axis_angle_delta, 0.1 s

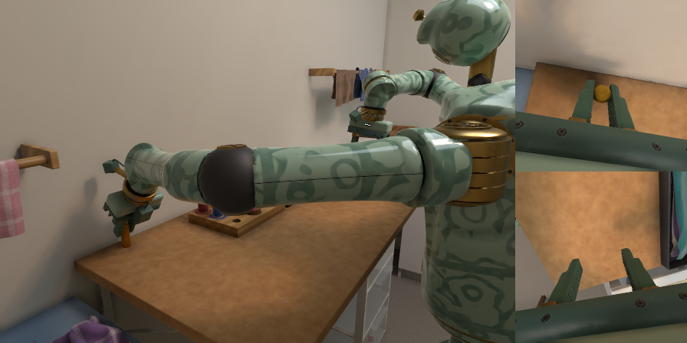R 387 -205 1002, 14 0 -99, 99 -1 14, 55. L 731 379 905, 58 0 -81, -2 -100 -1, 19. Base. Camera 48 774 1238, 58 -77 -26, -80 -60 -1

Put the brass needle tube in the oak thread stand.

right position: 0.0 0.0 0.0; rotation: 0.00 -0.99 -0.17 0.1
left position: -0.1 0.0 0.4; gripper: 0.0
base: 0.0 0.0 0.0
